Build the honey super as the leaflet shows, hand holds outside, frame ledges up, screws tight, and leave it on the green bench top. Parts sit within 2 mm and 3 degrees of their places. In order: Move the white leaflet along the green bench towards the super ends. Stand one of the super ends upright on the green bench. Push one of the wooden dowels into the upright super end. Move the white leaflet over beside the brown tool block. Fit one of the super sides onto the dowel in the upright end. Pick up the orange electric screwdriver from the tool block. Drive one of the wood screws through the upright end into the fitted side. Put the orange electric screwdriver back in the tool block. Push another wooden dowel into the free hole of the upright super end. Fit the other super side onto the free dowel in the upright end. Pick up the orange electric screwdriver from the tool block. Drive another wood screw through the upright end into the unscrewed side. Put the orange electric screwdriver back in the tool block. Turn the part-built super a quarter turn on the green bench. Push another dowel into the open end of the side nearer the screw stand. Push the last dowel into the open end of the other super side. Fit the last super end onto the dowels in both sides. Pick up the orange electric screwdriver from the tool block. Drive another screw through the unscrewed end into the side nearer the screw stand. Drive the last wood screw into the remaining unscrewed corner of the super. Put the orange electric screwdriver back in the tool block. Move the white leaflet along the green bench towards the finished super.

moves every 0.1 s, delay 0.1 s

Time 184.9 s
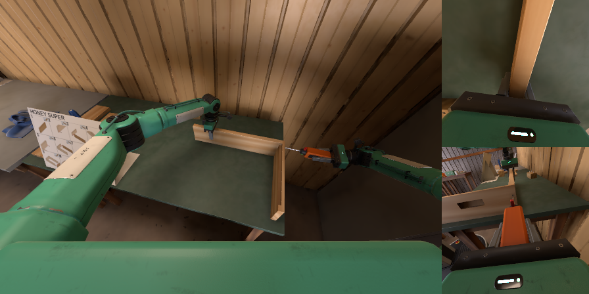C550 R613648362407524527527498596042e652580272 L488652398500600500474500403022e425579331 E500550

hold
R483499503
hold
hold
hold
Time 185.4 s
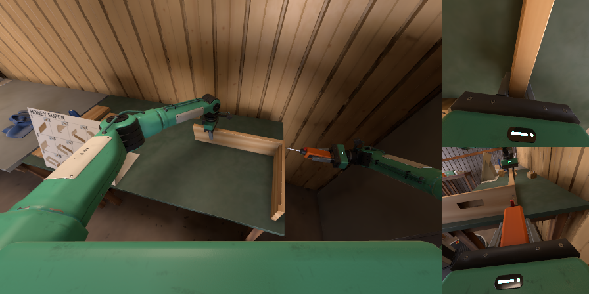C550 R612647362407524527527498596042e652579272 L488652398500600500474500403022e424579331 E500550

hold
R483500503
L514499495
hold
R482499504
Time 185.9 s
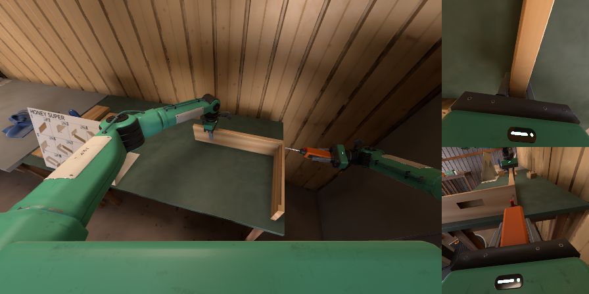C550 R612648362407524527528497596042e652580272 L488652398500600500474499403022e425579331 E500550

L514499494
hold
hold
R481500503
hold
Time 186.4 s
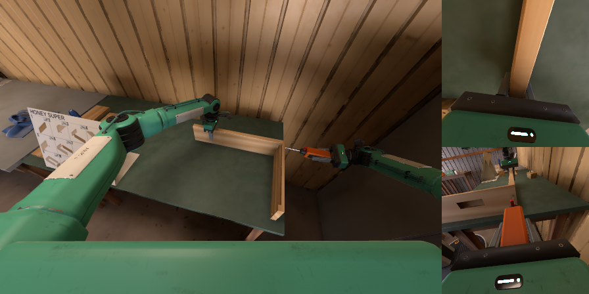C550 R612647362407524527527497596042e652580272 L488652398500600500474500403022e425579331 E500550

hold
R481499504
R480499504 L515499494
hold
hold
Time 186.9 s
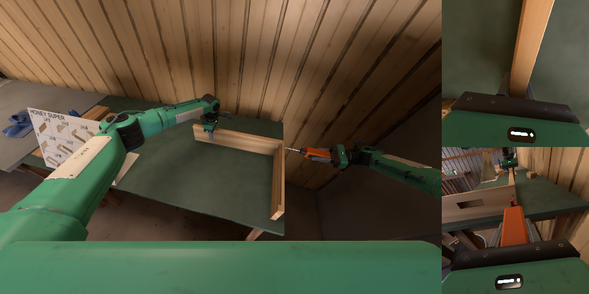C550 R612647362407524527528497596042e652579272 L488652398499600500474499403022e424579331 E500550

hold
R479500504
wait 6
R478499505
hold
hold
hold
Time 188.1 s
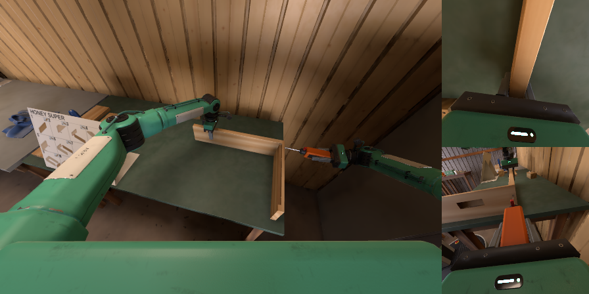C550 R612647362407525527527497596042e652579272 L488652398499600500474500403022e424579331 E500550

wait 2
R482500503 L513499495
R485500502 L510499495
R489500501 L507499496
R493499501 L504499497
R496499499 L502499498
R501499498 L499499498
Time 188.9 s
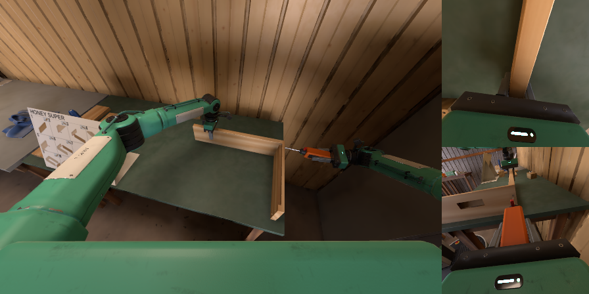C550 R612648362407524527527499596042e652580272 L488652398499600500474500403022e424579331 E500550

R512499495 L499499498
R523498492
R518497494
R506498497e498500505
hold
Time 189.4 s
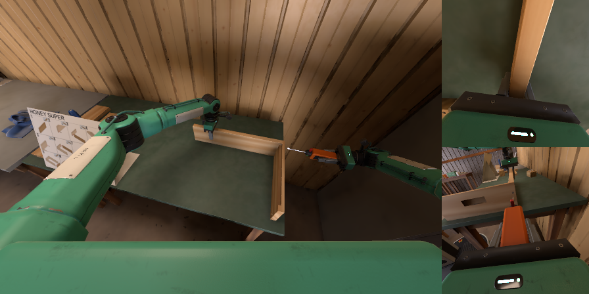C550 R619648360407525526527500596042e652580271 L488652398499600500474500403022e424579331 E500550

hold
hold
R505483497 L499499499500501500526
R508467496
R496457501
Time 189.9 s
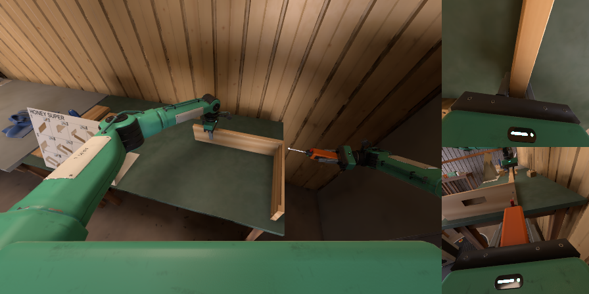C550 R620644360407525526527500596042e654576269 L488652398500600500474500404037e424579331 E500550

R476457507 L499496498
R462461512 L498483499
R457466514 L498468500
R455471514e498494510 L499461499
R454473514e497494512 L500459499
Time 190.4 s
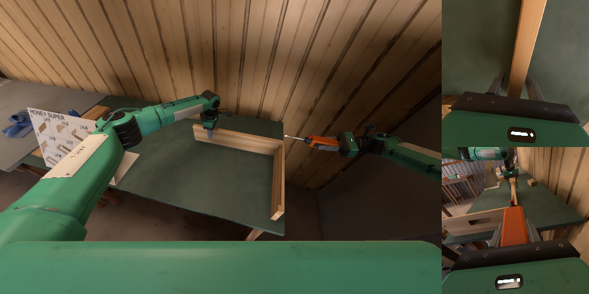C550 R608627364407525526527500596042e656570266 L488645398499600500473500404048e423577331 E500550

R453475514e496497514 L499456499e498477503
R453476514e494499517 L499452499e498475503
R452476515 L499447499e499475502
R453477515 L499446499e502475502
R451477515 L499444499e502473501
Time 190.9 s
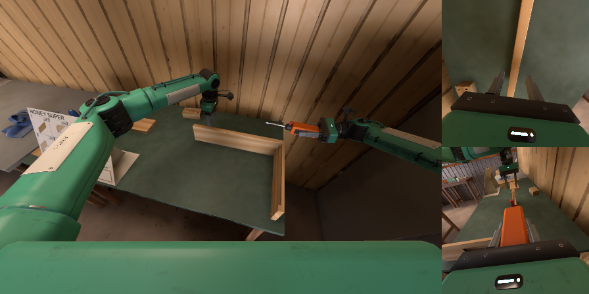C550 R584614373407525526527500596042e654567272 L488622397499600500473500404048e420564333 E500550

R452476515 L499444499e504473502
R455476514 L499444499e506474500
R461477511 L500445498500500499500e508473501
R475485506 L500445498e509471500
R490492501 L499444499
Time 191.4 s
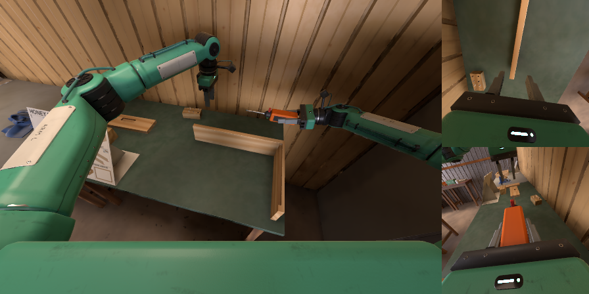C550 R560603381407525526527500596042e649566283 L489592397500600500473500404048e421549333 E500550

L499446499
L499451498
L499470498
L498489499
hold
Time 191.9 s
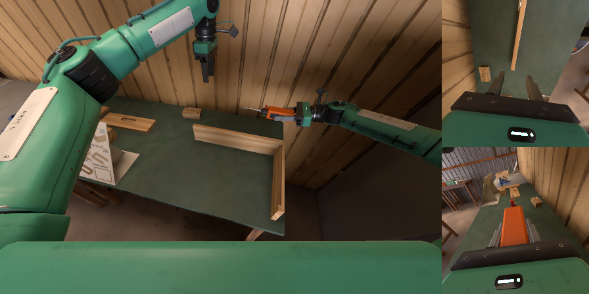C550 R558601381407524526527500596042e648565285 L488567398500600500473500404048e424536333 E500550

hold
hold
B503502506
B509507516
B517512528
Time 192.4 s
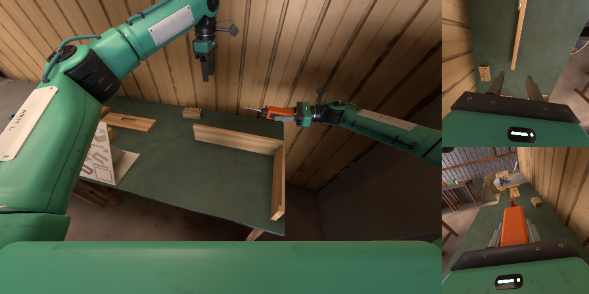C550 R558601381407524527527500596042e648565285 L488567398500600500473500404048e424536333 E500550

L494502502 B523517539
B528522550
B533527558
B537530566
B540533574
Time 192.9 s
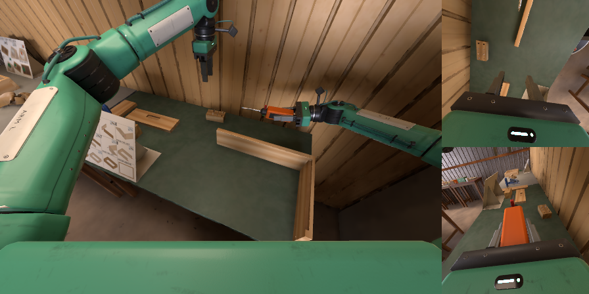C550 R557601382407524526527500596042e644565291 L488567398500600500473500404048e419536333 E500550

B542535577
B544537581
B545537581
B543536579
B542535577
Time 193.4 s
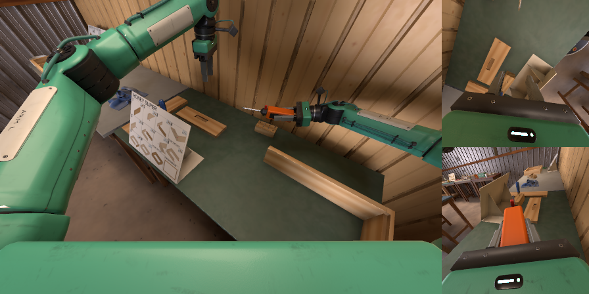C550 R558601381407525526527500596042e645565290 L488568397500600500473500404048e419536332 E500550

B539533572
B536529565
B532525557
B526520546
B520516536
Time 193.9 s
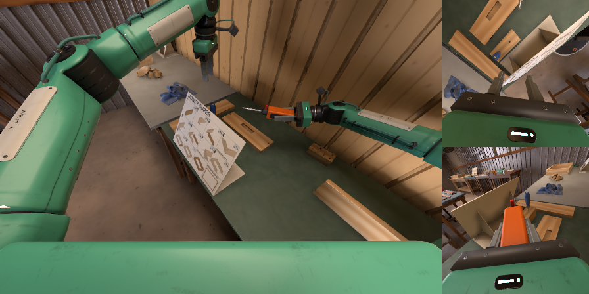C550 R558601381407525526527500596042e650565283 L489568397501600500473500404048e425536331 E500550

B513510524
B507505512
hold
hold
hold
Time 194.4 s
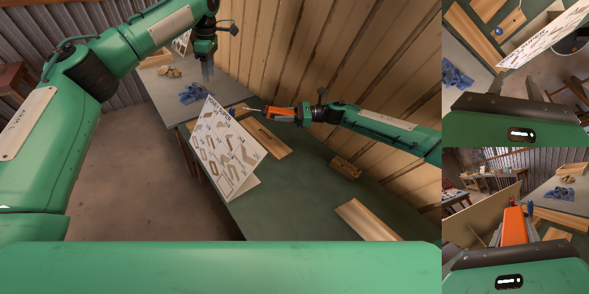C550 R558601381407525526527500596042e649565284 L489567397500600500473500404048e425536332 E500550

R498499500
hold
hold
hold
hold
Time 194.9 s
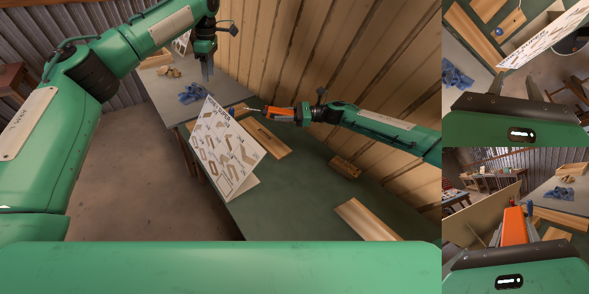C550 R558601381407525526527500596042e649565284 L488568398500600500473500404048e425536332 E500550

R496497499493501499500
R493497500485503498500
R491495500482504497500
R492495499482504496500
R493494499482504496500
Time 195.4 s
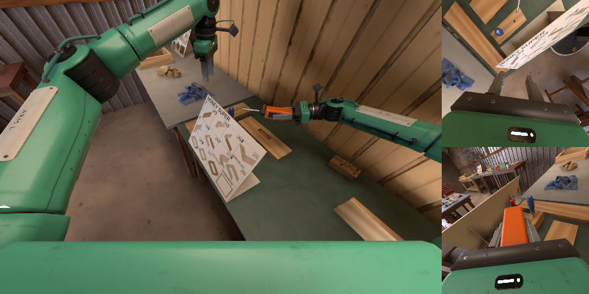C550 R556601382408531525531516594042e648561286 L488567398500600500473500404048e425536332 E500550

R493495500482504496500 L499499498
R492495500482505497500
R492494500483506496500e490479514
R491494500483506496500
R491493500483507496500
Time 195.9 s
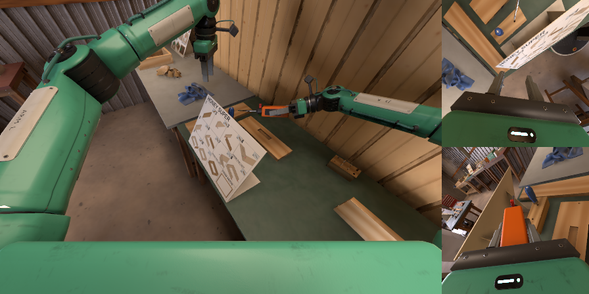C550 R552599382413545520541543581042e645551291 L488567398500600500473500404048e425536332 E500550

R491494500483507496500
R492494501483508495500
R492494501484508495500
R491494501484508495500
R491494500484508495500
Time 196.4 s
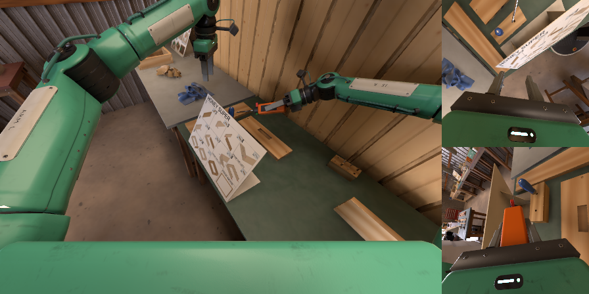C550 R549596383420558515555561558042e639540297 L489567398500600500473500404048e425536332 E500550

R490494501484509494500e481476515
R491494501485510494500e480475514
R490493501486510494500e482482513
R491494501486510494500e484490512
R490494502486510494500e482490513
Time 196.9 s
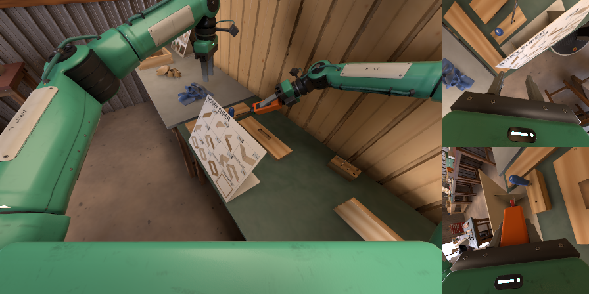C550 R544595384429569510569567529042e631528303 L489568397500600500473500404048e425536332 E500550

R490495502486511494500e482492513
R490494502487511494500e482493513
R490494502487511494500e483496513
R489495502487512493500e480494514
R489496502487513493500e478491514
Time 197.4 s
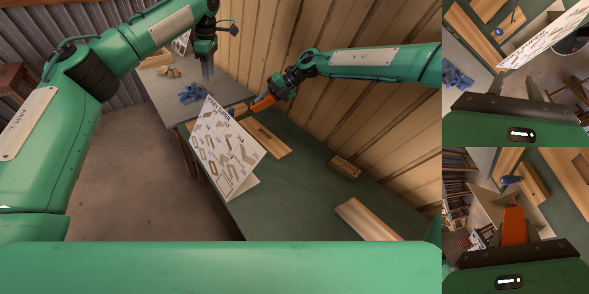C550 R540593386438579504579562497042e623523308 L489567397500600500473500404048e425536332 E500550

R489495502488513493500e478492513
R490495503489512493500e479496513
R489496503489512493500e477496513
R489496503489513492500e477499514
R489497503490514492500e477500514
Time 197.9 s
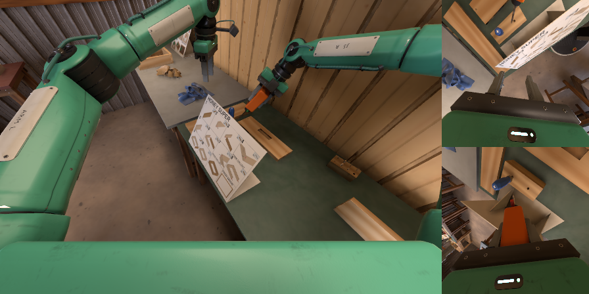C550 R534592388451587498581545463042e610518315 L489567397500600500473500404048e425536332 E500550

R489497503490514492500e477500513
R490498503490514492500e477503514
R490499503491514491500e475502513
R490499503492514491500
R490499503492514491500e474503513
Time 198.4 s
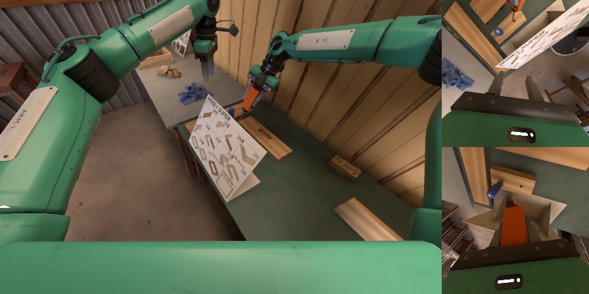C550 R529591391464593493573523436042e599517320 L489567397500600500473500404048e425536332 E500550

R490500503492514491500e475507513
R491503503492515491500
R491505503494514491500e474508512
R493514502496511493500e483516512
R496523501497507496500
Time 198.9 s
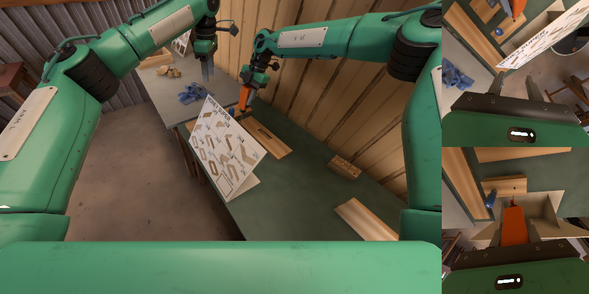C550 R525593393476596488558504419042e590518324 L489567397500600500473500404048e425536332 E500550

R499520500498503498500
R501510499
R500503498
R500501498
R500500498
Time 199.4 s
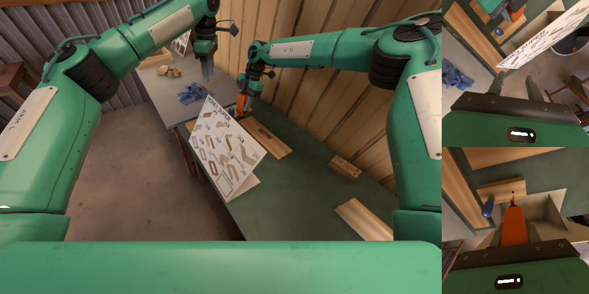C550 R524602394479597486553499415042e587524327 L489567397500600500473500404048e425536332 E500550

hold
hold
hold
hold
R499508499
R500518499
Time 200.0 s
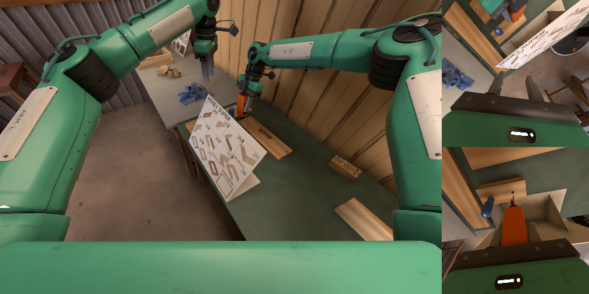C550 R524603394479597486553499415042e587524327 L489567397500600500473500404048e425536332 E500550

R500520499
R500515499
R500512498
R500511498
R500505498
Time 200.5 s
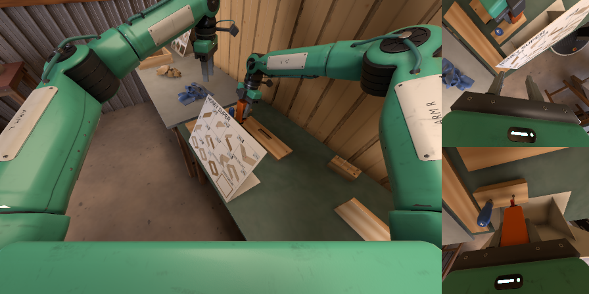C550 R524612394479597486553499415042e587529328 L489567397500600500473500404048e425536332 E500550

hold
R499498499
hold
hold
R500498498
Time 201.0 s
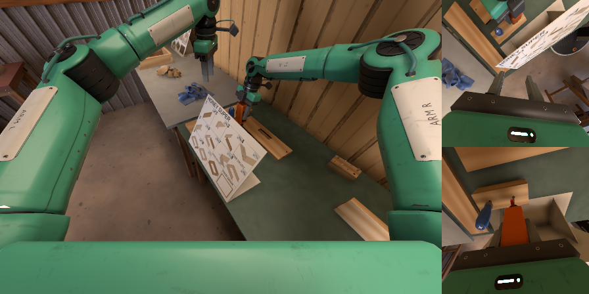C550 R524614394479597486553499415042e587530329 L489567397500600500473500404048e425536332 E500550

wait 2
R500509499
R500519499
R500525499
R499522499
R499517498
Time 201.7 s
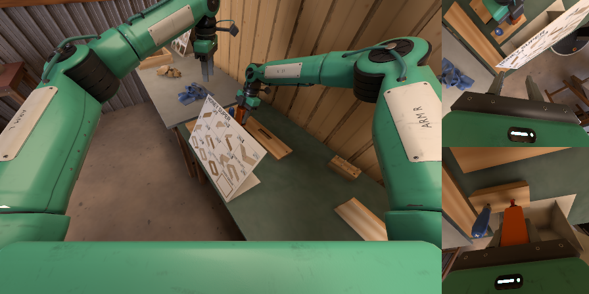C550 R524621394479597486553499415042e586534330 L489567397500600500473500404048e425536332 E500550

R500510498
hold
R500503498
hold
hold
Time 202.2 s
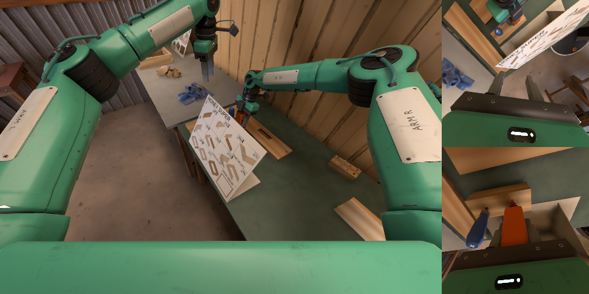C550 R524626394479597486553500415042e586537331 L489567398500600500473500404048e425536333 E500550

hold
hold
hold
hold
hold
